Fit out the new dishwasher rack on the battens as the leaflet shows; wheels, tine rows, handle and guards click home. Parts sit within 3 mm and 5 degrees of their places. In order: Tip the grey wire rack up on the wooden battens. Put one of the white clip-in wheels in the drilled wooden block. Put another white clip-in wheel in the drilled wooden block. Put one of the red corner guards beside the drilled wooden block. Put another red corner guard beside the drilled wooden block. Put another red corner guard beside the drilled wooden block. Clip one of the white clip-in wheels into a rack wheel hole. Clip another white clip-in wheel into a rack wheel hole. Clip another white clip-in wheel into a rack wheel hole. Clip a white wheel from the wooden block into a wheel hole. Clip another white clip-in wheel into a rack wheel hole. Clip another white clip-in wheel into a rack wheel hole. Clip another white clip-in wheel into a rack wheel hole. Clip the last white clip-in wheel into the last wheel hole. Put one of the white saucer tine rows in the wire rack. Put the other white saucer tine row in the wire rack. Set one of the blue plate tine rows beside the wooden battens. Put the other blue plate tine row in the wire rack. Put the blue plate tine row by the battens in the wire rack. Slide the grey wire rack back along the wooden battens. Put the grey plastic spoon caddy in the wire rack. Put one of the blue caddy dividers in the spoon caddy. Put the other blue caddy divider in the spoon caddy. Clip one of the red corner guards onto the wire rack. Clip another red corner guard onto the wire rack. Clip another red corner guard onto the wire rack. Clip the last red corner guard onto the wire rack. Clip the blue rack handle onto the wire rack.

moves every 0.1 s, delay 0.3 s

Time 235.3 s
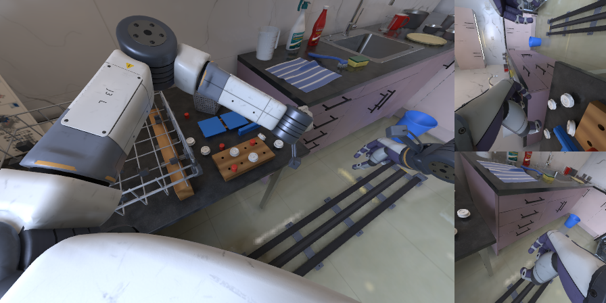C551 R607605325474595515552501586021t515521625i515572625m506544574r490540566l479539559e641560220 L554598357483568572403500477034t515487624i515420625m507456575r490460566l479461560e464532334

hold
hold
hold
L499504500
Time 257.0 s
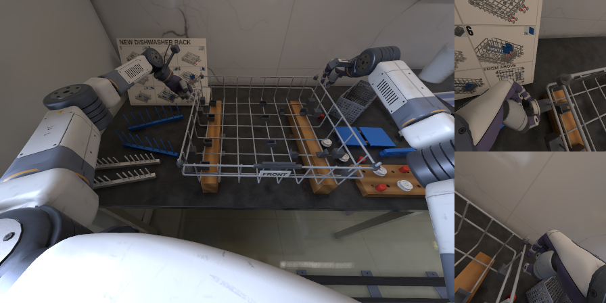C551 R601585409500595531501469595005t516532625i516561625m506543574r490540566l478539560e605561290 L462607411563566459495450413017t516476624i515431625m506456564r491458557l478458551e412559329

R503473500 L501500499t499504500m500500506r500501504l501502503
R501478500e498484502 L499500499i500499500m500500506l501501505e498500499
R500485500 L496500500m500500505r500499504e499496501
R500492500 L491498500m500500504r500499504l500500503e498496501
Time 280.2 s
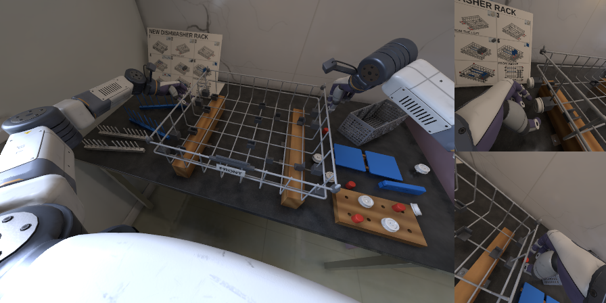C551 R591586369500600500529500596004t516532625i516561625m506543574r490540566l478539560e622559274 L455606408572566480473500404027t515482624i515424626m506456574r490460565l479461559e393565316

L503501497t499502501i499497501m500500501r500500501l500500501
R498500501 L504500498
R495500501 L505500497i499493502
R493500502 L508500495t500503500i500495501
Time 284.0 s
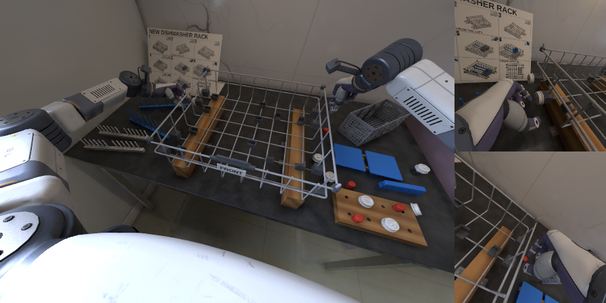C551 R593586368500600500529500596004t515533624i515561625m506544574r490540566l479539559e623558273 L453606405572566480473500404024t515480624i515426625m506456574r490460567l479461560e390565313

L509500508
L508500504
L509500500
L507500499
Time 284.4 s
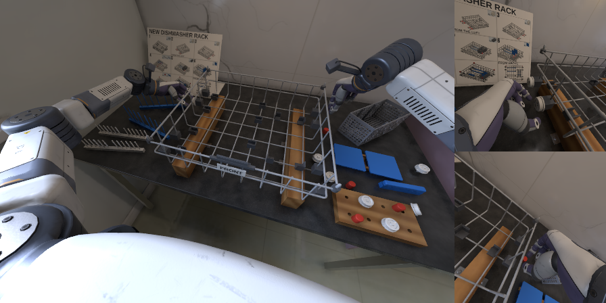C551 R593586368500600500529500596004t515533624i515561625m506544574r490540566l479539559e623558273 L456606409572566479473500404026t515482624i515424625m506456574r490460567l479461560e394566317

L505500499
hold
hold
Lt500494500i500505500
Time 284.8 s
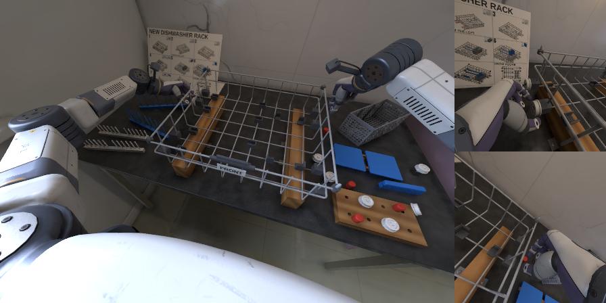C551 R593586368500600500529500596004t515533624i515561625m506544574r490540566l479539559e623558273 L459606409572566479473500404026t515482624i515424625m506456574r490460567l479461560e396566318

hold
hold
Lt500495500i500505500
Lt500501500
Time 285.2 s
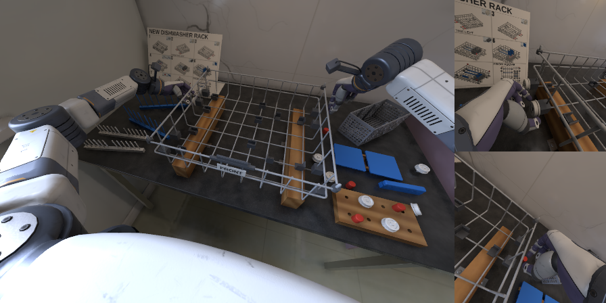C551 R593586368500600500529500596004t515533624i515561625m506544574r490540566l479539559e623558273 L460606409572566480473500404023t515479624i515426625m506456574r490460567l479461560e396566318

L500500500t500501500i500505500
Lt500495499i500503499r500500499l500500499
Lt501488498i501509498m500500498r500500497l500500498
Lt501482496i502515496m500500497l501500497
Lt501482495i502516495m500500497r500500497
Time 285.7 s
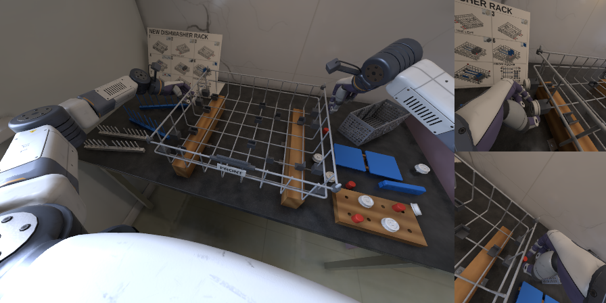C551 R593586368500600500529500596004t515533624i515561625m506544574r490540566l479539559e623558273 L460606409572566480473500404019t515478625i515431626m506456574r490460566l479461560e396566318

Lt501482495i502517495m500500497r500500497l501499497
Lm500500497r500500497
Lm500500497r500500497l500500498
L498500501m500500497r500500497l500500498
L497500501
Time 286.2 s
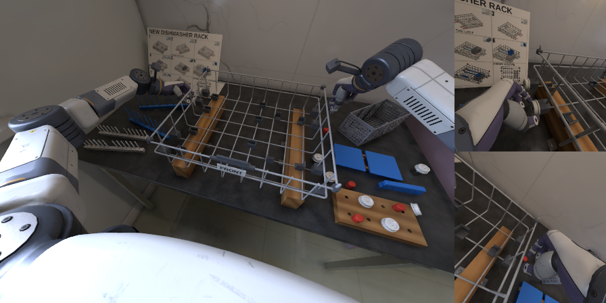C551 R593586368500600500529500596004t515533624i515561625m506544574r490540566l479539559e623558273 L460606409572566479473500404016t515475624i515432625m507456570r490460562l479460556e396566318

L496500501m500500497r500499497l500499498
L495500502
Lm500500497l500499498
hold
Lm500499498r500499499l500499499
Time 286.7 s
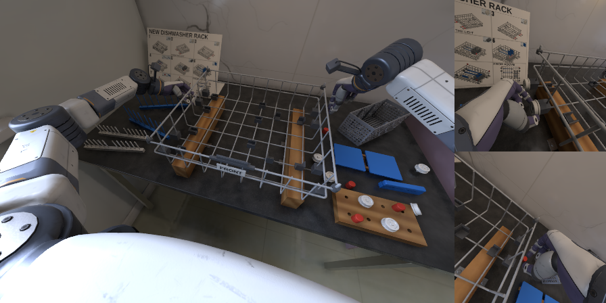C551 R593586368500600500529500596004t515533624i515561625m506544574r490540566l479539559e623558273 L459606409572566479473500404016t515475624i515432625m507456567r490460559l479460553e396566318

hold
R500499500 Lt500486497i502512497
R500495500 Lt500495499i501504499
R501489499 Lt500501500i500499500m500501501r500501501l500501500
R502480499 Lt500503500i500497500
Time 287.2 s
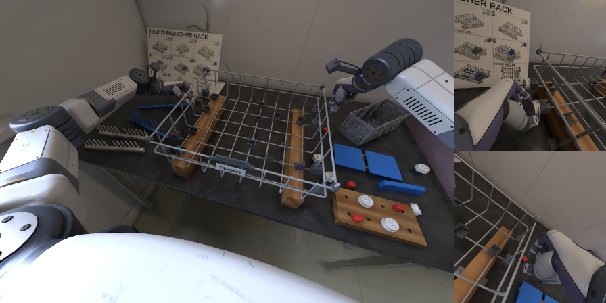C551 R593586368500600500529500596004t515533624i515561625m506544574r490540566l479539559e623558273 L459606410572566479473500404016t515475624i515432625m507455563r490459556l478458551e396566318

R504470499 L498500500t500505500i500495500
R503460499 L500500499t500506500i500493500m500501505r500500503l501501504e499496500
R502454499 Li500496500m500500506r500501503l501501503
R501450500e493472508 L499500500t500502500i500498500m500501507r499499505l501501506
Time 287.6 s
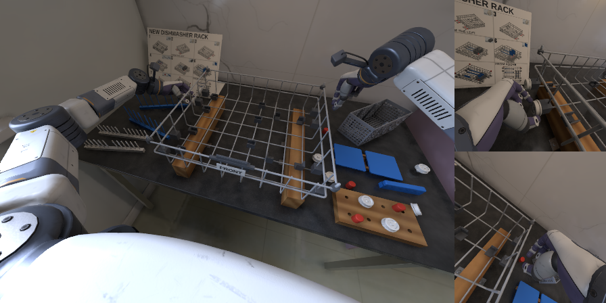C551 R594580368500600500530500596004t515533624i515561625m506544574r490540566l479539559e623557273 L458606410572566480473500404020t516478625i515430625m507456564r490459557l478459551e396566318

R500448500e492470507 L496500501m500500506r500500505
R499450500 L491498502r500500504l500501504
R499455500 L486496504r500500502l500500502
R500466500 L484490505501500501500r500500502
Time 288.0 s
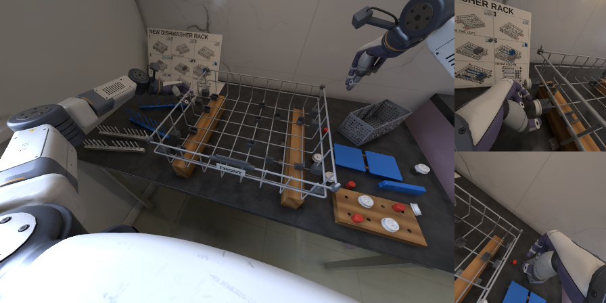C551 R595563368500600500530500596005t515533624i515561625m506544574r490540566l479539559e621547275 L458606410572566480473500404027t516483625i515425625m507457570r490460561l479460555e395565318

R500478500 L485483505501501502500t499504500i500495500
R501490500 L492473504503502505500
L501464501506503508500
L511457498509505510500e496475500
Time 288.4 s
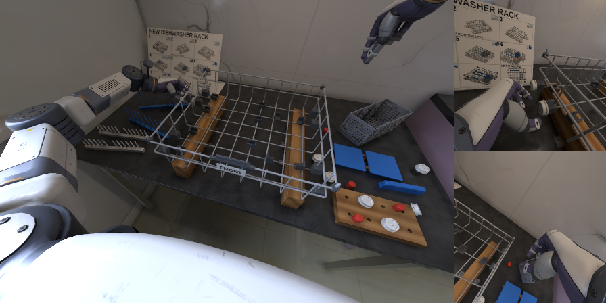C551 R595543367500600500529500596005t515533624i515561625m506544574r490540566l479539559e617537278 L453604411572566480473500404027t516483625i515425625m507457574r490460565l479461559e396565318

R500500500 L518453496510506512500
L521451495511506513500
L521453495511506514500
L523458495511506514500
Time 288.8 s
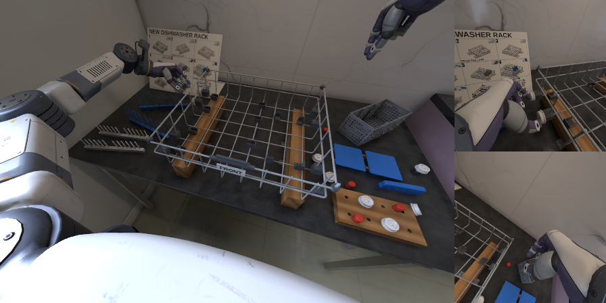C551 R595541367500600500529500596005t515533624i515561625m506544574r490540566l479539559e617535279 L453590412564575483468505405033t515486625i515420625m507457574r490460566l479461559e394557318

L528464494510506514500
L536477493510506513500e512479506
L542491491511506513500
L547501490511506513500
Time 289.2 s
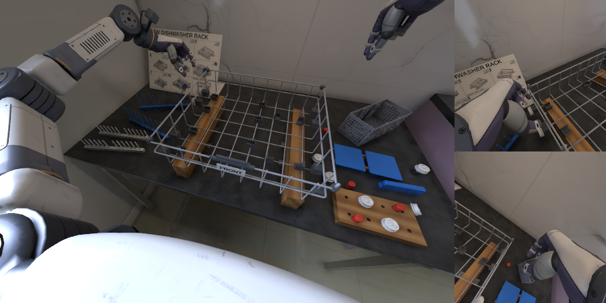C551 R595541368500600500529500596005t515533624i515561625m506544574r490540566l479539559e616535279 L461571410546588491458512410033t515486625i515420625m507457574r490460566l479461559e396547319

L550506489511506513500
L551508489511506513500e524487512
L551508489510506513500
L549507489510505513500
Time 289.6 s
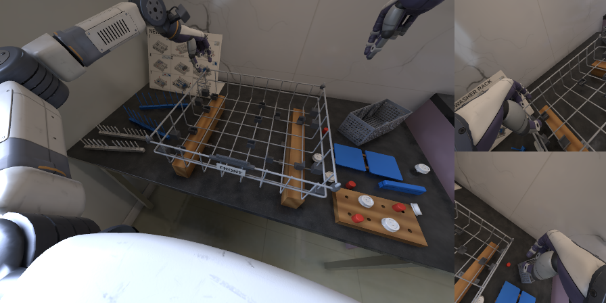C551 R595541368500600500529500596005t515533624i515561625m506544574r490540566l479539559e616535279 L481565406524597504446517418033t515486625i515420625m507457574r490460566l479461559e402539323

L545508490510505512500
L534506493507504509500
L522503496505503505500
L509501498503501502500
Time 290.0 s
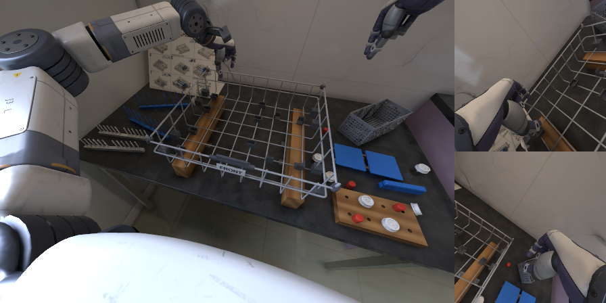C551 R595541368500600500529500596005t515533624i515561625m506544574r490540566l479539559e616535279 L501569402506598518436517425033t515486625i515420625m507457574r490460566l479461559e413534328

L502501499
hold
hold
B500499499
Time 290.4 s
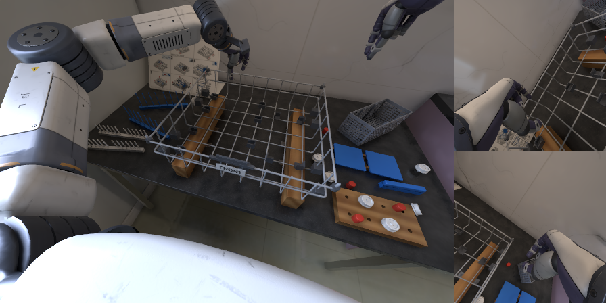C551 R595541368500600500529500596005t515533624i515561625m506544574r490540566l479539559e616535279 L509570401500597524432517429033t515486625i515420625m507457574r490460566l479461559e421532331

B500495493
B500487480
B500478466
B501469453
L505499498500500501500 B502462443
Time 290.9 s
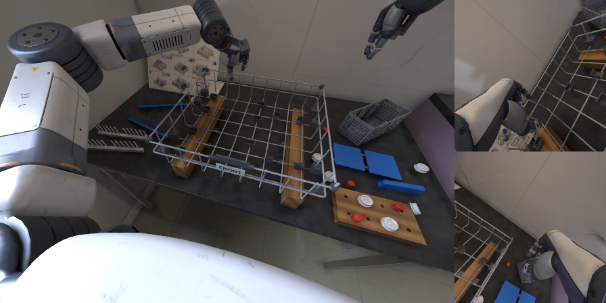C551 R595540368500600500529500596005t515533624i515561625m506544574r490540566l479539559e617535279 L509570401500597524432518428033t515486625i515420625m507457574r490460566l479461559e422533331

B503456435
B506453430
B509452428
B512453428
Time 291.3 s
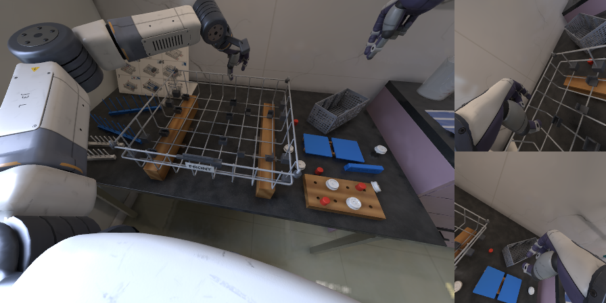C551 R595541367500600500530500596005t515533624i515561625m506544574r490540566l479539559e617535279 L509570401500597524432517428033t515486625i515420625m507457574r490460566l479461559e422532331

B514456431
B514462438
B513469448
B511476460
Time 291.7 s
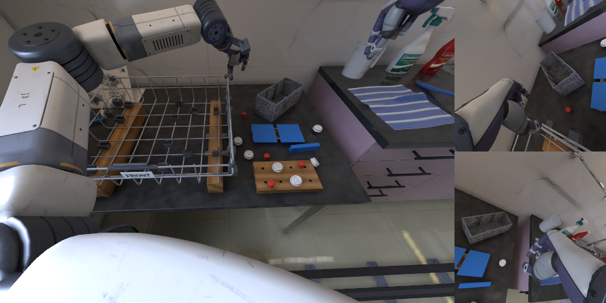C551 R595541368500600500529500596005t515533624i515561625m506544574r490540566l479539559e616535279 L509570401499597524432517428033t515486625i515420625m507457574r490460566l479461559e421532331

B509484472
B505492486
hold
hold
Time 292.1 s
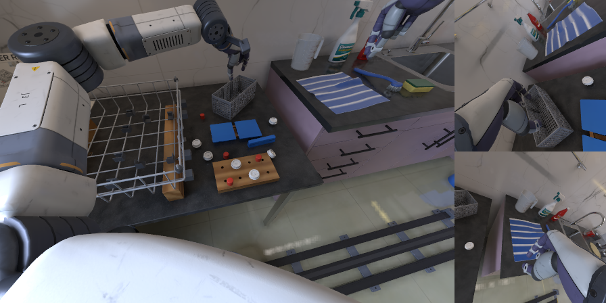C551 R594541368500600500529500596005t515533624i515561625m506544574r490540566l479539559e616535279 L509570401499597524432517428033t515486625i515420625m507457574r490460566l479461559e421532331

hold
hold
hold
hold
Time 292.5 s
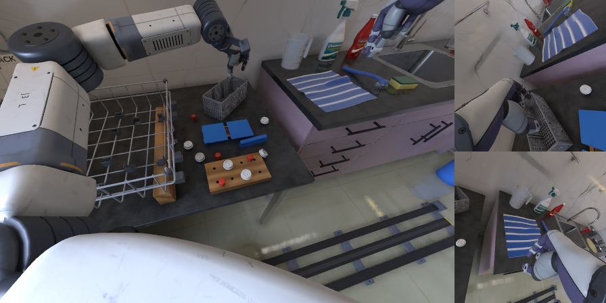C551 R595541368500600500529500596005t515533624i515561625m506544574r490540566l479539559e616535279 L509570401499597524432517428033t515486625i515420625m507457574r490460566l479461559e421532331

hold
L500500500
L505503499502501502500
L511508497504502505500
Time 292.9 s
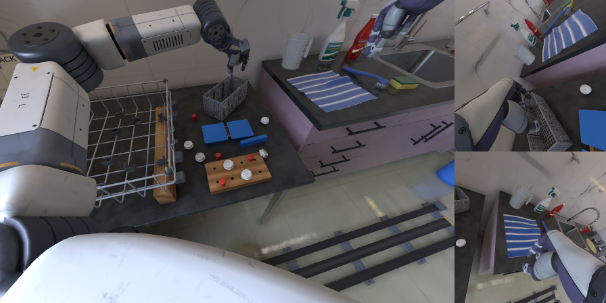C551 R595541368500600500529500596005t515533624i515561625m506544574r490540566l479539559e616535279 L509570401499597524432517428033t515486625i515420625m507457574r490460566l479461559e421532331

L520514495506503508500
L527518494508504511500
L531521493510505513500
L533523492511506513500
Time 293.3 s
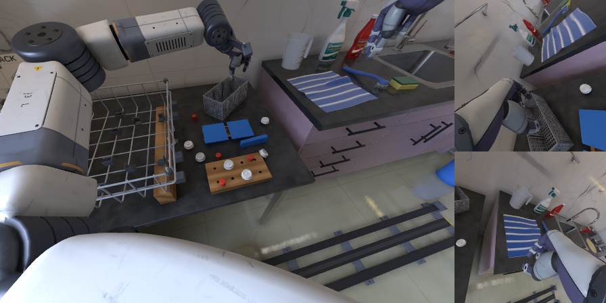C551 R595541368500600500529500596005t515533624i515561625m506544574r490540566l479539559e616535279 L511572400497596527431517430033t515486625i515420625m507457574r490460566l479461559e423532331

L533524492511506513500e537500505
L533524492511505514500e540500503
L533523493511505514500e542503502
L532524492511506514500
